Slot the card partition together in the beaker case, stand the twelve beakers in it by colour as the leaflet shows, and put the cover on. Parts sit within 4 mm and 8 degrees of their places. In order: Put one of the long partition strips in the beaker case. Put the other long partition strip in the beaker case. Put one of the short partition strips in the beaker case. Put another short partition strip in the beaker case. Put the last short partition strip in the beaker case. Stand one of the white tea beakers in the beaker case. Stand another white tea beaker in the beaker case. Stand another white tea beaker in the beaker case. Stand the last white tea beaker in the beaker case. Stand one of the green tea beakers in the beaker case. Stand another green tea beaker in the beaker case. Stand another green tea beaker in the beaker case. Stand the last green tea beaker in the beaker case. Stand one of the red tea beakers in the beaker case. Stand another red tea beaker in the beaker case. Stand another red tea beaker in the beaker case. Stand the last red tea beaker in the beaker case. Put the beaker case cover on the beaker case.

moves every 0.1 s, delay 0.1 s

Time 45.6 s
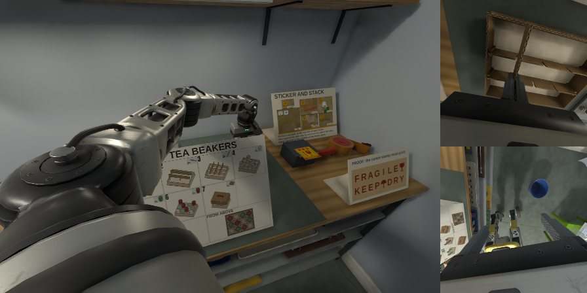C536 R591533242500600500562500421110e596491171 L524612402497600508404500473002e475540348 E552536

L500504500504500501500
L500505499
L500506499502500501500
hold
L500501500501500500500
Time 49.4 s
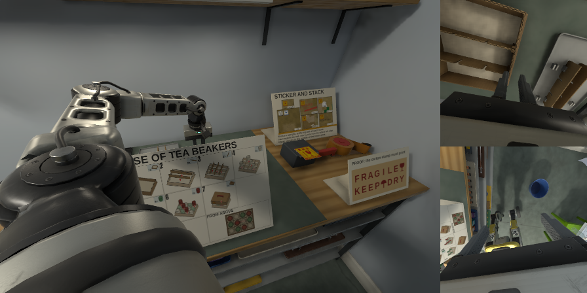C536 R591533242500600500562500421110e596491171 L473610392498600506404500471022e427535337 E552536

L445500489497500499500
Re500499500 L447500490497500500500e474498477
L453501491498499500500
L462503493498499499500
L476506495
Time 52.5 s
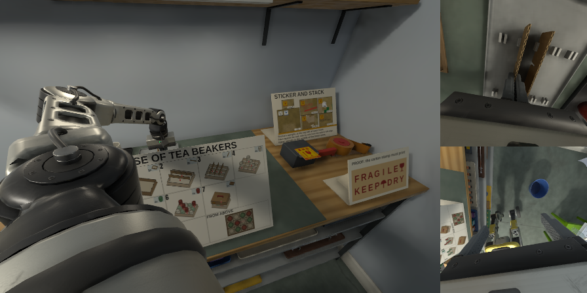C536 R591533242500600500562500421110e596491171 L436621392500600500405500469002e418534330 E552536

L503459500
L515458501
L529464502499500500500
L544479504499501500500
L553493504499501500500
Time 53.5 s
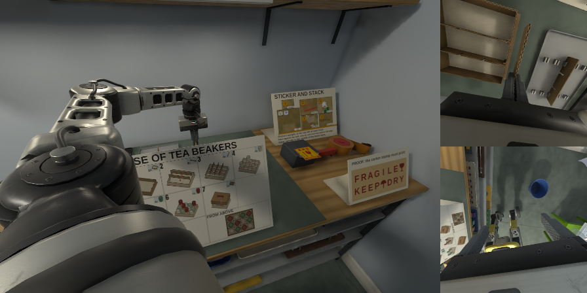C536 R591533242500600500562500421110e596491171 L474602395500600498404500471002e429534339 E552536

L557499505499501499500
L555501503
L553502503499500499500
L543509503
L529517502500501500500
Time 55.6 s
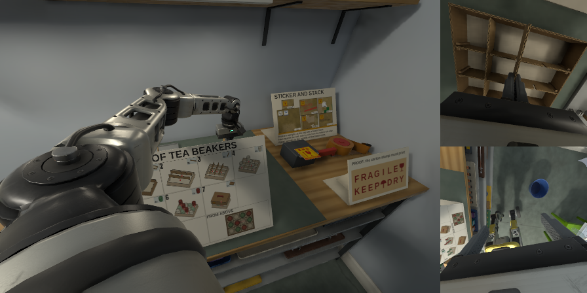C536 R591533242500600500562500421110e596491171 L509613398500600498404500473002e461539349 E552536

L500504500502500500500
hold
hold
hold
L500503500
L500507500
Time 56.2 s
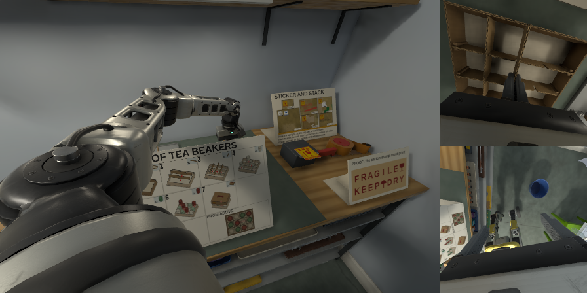C536 R591533242500600500562500421110e596491171 L509615398500600500404500473002e460540348 E552536

L500512500
L500516500
L500516500
L500513500
L500507500
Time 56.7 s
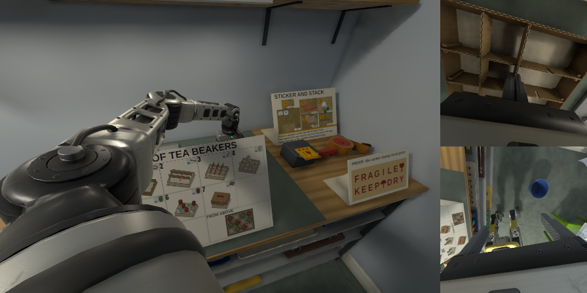C536 R591533242500600500562500421110e596491171 L509621398500600500404500473002e462542348 E552536

hold
hold
L500500500500500500520
hold
hold
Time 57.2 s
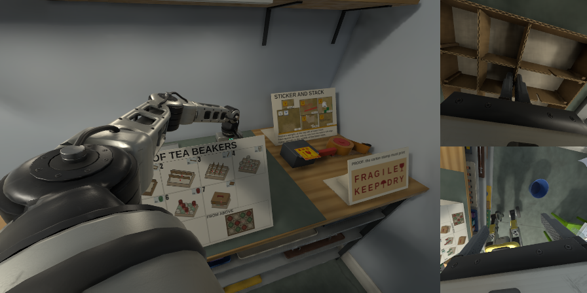C536 R591533242500600500562500421110e596491171 L508623398500600500404500473021e462543348 E552536

L500500500
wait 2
L500492500
L499483500
L491472498
L480468496
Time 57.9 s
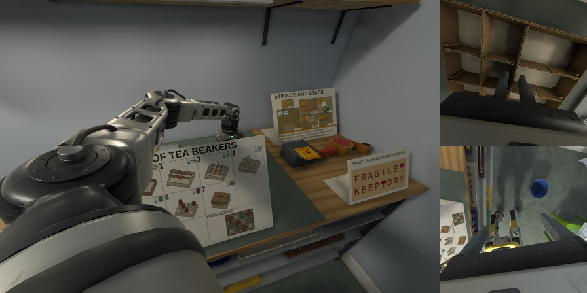C536 R591533242500600500562500421110e596491171 L508618398500600500404500473022e461542348 E552536

L465477493500499500500
L454491491
L448499490499499500500
L448500490
L448500490
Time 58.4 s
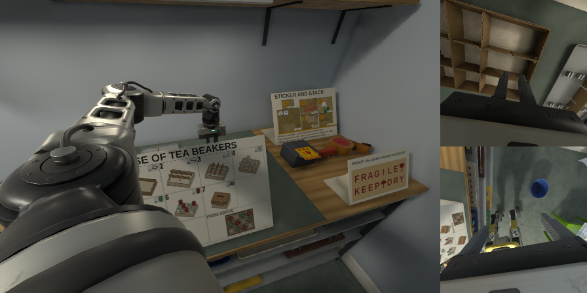C536 R591533242500600500562500421110e596491171 L487610394500600500404500471022e441536344 E552536

L448500490500499501500
L448500490
L448500489
L448500489
Re500500499 L448500490499499500500e472498475
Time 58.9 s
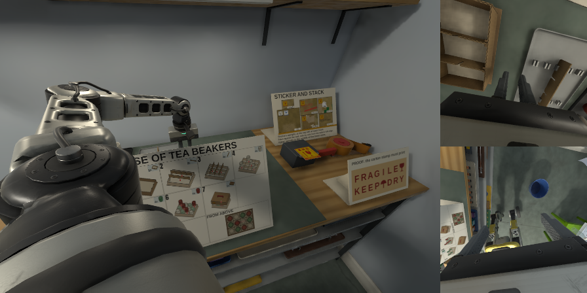C536 R591533242500600500562500421110e596491171 L459610388500600500404500471022e421534333 E552536

L448500490
L450500490500499500500
L456501491
L466503494
L480507497
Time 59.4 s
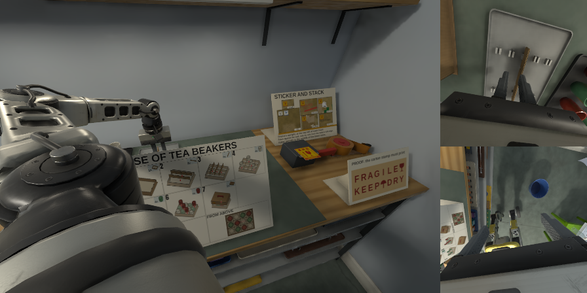C536 R591533242500600500562500421110e596491171 L434610383500600500405500469022e408532320 E552536

L492509498
L498506499
hold
hold
hold
L499505506
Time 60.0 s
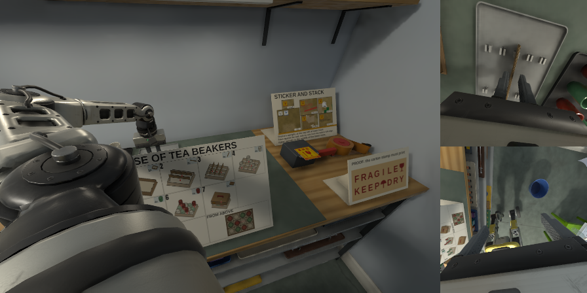C536 R591533242500600500562500421110e596491171 L430613382500600500405500469022e407531319 E552536

L497511512
L496518516500499500500
L495523516
L496520511
L498513506
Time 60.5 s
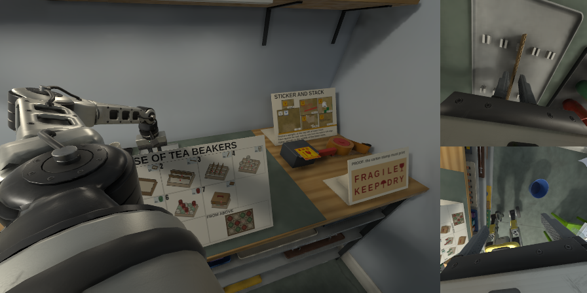C536 R591533242500600500562500421110e596491171 L428620388500600500405500468022e412533325 E552536

L499506502
hold
hold
hold
L500500500500500500478
hold
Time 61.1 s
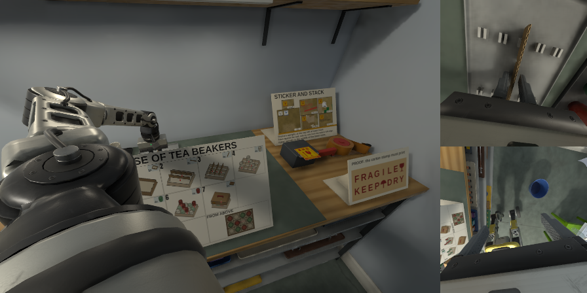C536 R591533242500600500562500421110e596491171 L427624389500600500405500468022e415534328 E552536

hold
hold
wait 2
L500493500
L500484500
L500472500e490499489
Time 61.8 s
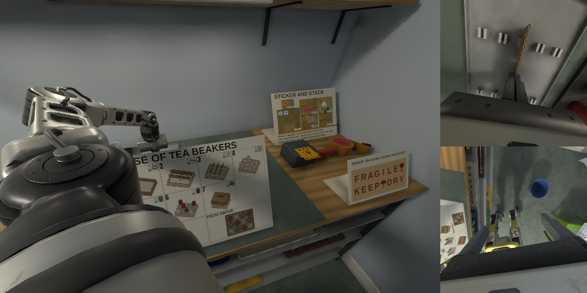C536 R591533242500600500562500421110e596491171 L427623389500600500405500469002e414533327 E552536

L502462500e488500487
L511458500
L523461501499501500500
L538476502
L549491503499501499500
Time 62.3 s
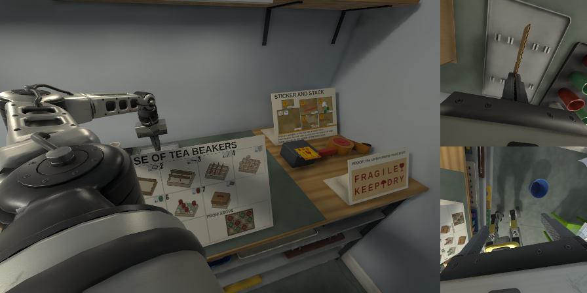C536 R591533242500600500562500421110e596491171 L432604390500600500405500469002e410533323 E552536

L554499503499501499500
L554501503
L554500503499501499500
L554500503498501499500
L553500503
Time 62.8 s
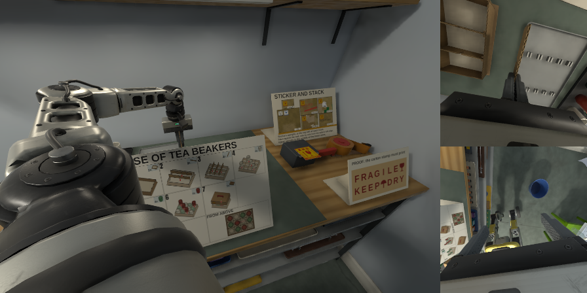C536 R591533242500600500562500421110e596491171 L459601391501600498404500471002e420533333 E552536

L553500503499501500500
L552501503e534501520
L550502503499501499500e536500517
L539509503
L524518501
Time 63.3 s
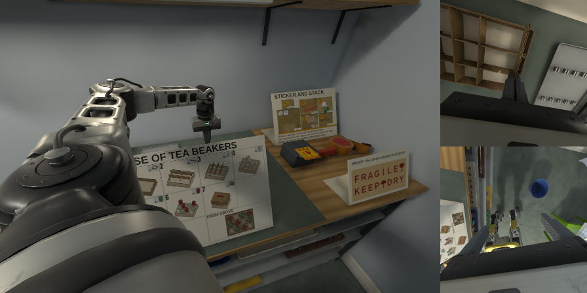C536 R591533242500600500562500421110e596491171 L487602393501600496404500472002e438535343 E552536

L511519501
L503513500
L500506500
hold
hold
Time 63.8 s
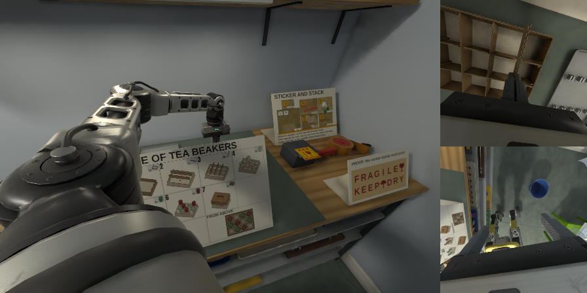C536 R591533242500600500562500421110e596491171 L494609393502600495404500472002e444537345 E552536

hold
L500503500
L500505500500501500500
L500507500
L500506501
L499505502
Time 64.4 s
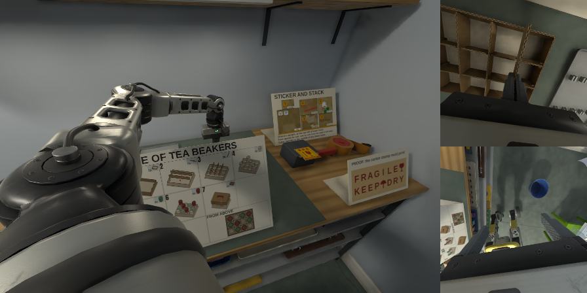C536 R591533242500600500562500421110e596491171 L494611393502600495404500473002e445537346 E552536

L499503503
L500503502502500501500
L500504500503500501500
L500506499503500501500
L500506499503500501500
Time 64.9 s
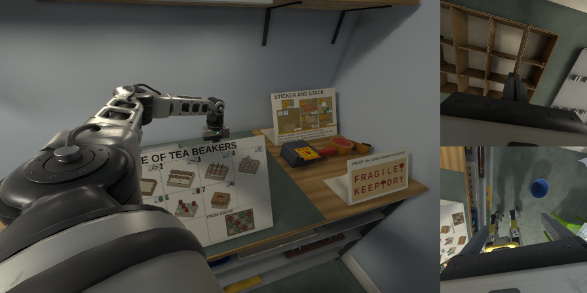C536 R591533242500600500562500421110e596491171 L494614394501600498404500473002e445538346 E552536

hold
hold
hold
hold
hold
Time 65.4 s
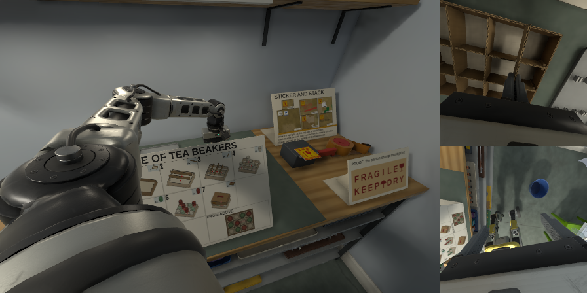C536 R591533242500600500562500421110e596491171 L494615394500600500404500473002e445538345 E552536

L500503500
L500507500
L500513500
L500517500
L500516500
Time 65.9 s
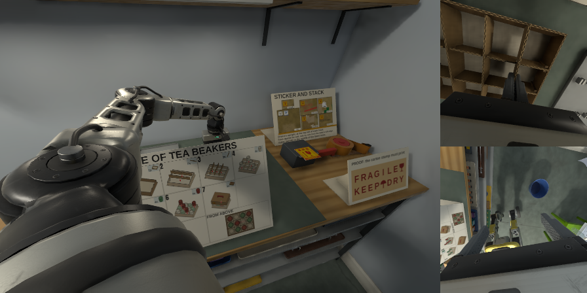C536 R591533242500600500562500421110e596491171 L494619394500600500404500473002e446539346 E552536

L500513500
L500507500
hold
hold
L500500500500500500520
hold
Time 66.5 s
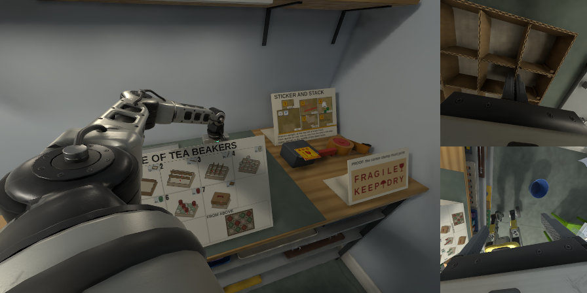C536 R591533242500600500562500421110e596491171 L494623394500600500404500473002e447541346 E552536

hold
hold
hold
hold
hold
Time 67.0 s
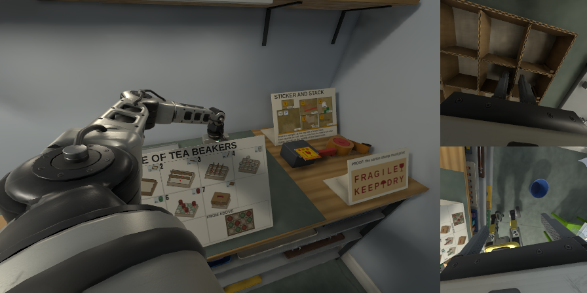C536 R591533242500600500562500421110e596491171 L494623394500600500404500473022e447541346 E552536

L500492500500500500540
L500482500500500500540
L498467500500500500533
L493457499500498500500
L477463497501494500500
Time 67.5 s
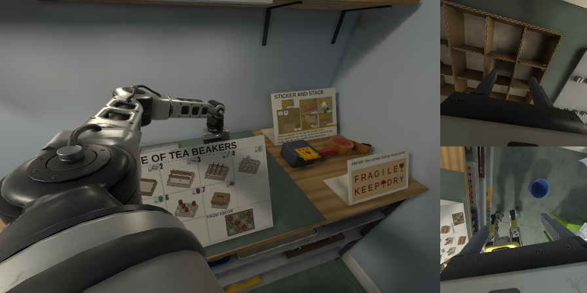C536 R591533242500600500562500421110e596491171 L493613394500600500404500473066e445539345 E552536

L461477494501490501500
L450489493502487501500
L447497492502486501500
L446500492502486501500
L446500492502486501500
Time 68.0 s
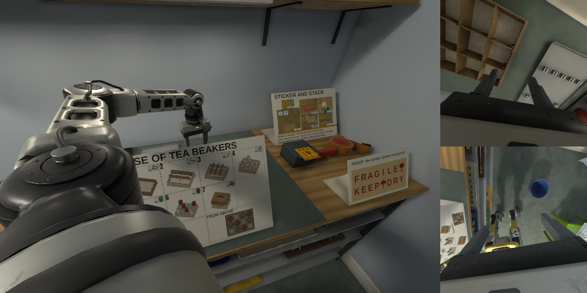C536 R591533242500600500562500421110e596491171 L471604390498600503411500453066e426534337 E552536

Re500501500 L446500492502486501500e469499474
L445500491501486502500e472501474
L446500491501486502500
L445500492502485502500
L446500492502486502500
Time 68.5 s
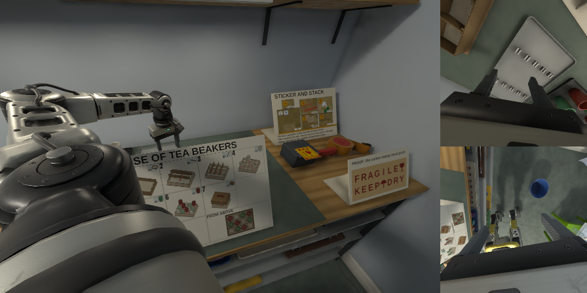C536 R591533242500600500562500421110e596491171 L442604386495600506427500432066e411532323 E552536

L446500491501486502500e483498477
L446500492501486502500e485501477
L445501492502486502500
L446500491502486502500
L446500491501486503500
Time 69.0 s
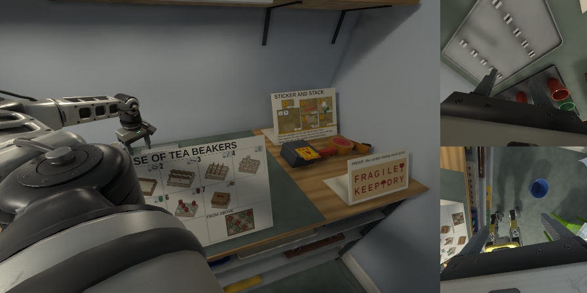C536 R591533242500600500562500421110e596491171 L412604381490599507447500415066e402532311 E552536

L446500491501486503500e494499489
L445500492501486502500e495502490
L445499491501486502500e496503491
L446500491501486503500e498502495
L447500491501486503500e499505500
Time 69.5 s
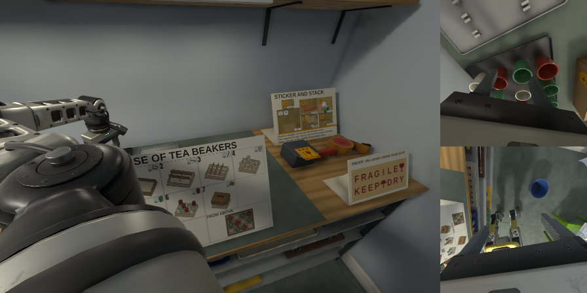C536 R591533242500600500562500421110e596491171 L383604376484599505471500404066e399531304 E552536

L449500492500486503500
L455502492500488502500
L464504494500491502500
L479507497500495502500
L492509500500498501500
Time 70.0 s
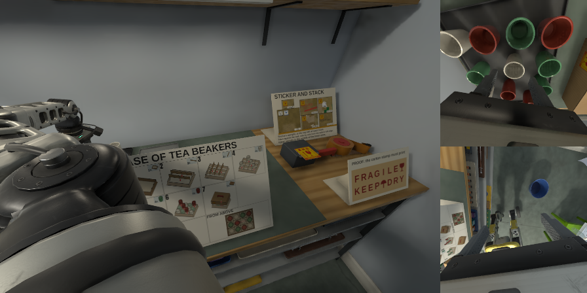C536 R591533242500600500562500421110e596491171 L360605372480598501491499400066e400534307 E552536

hold
L500502500
hold
hold
L500505500
L500511500
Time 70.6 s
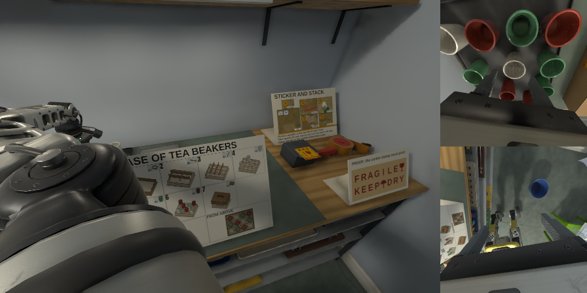C536 R591533242500600500562500421110e596491171 L359607372479598501492500400066e400535308 E552536

L500516500
L500518500
L500515500
L500509501
L500504500
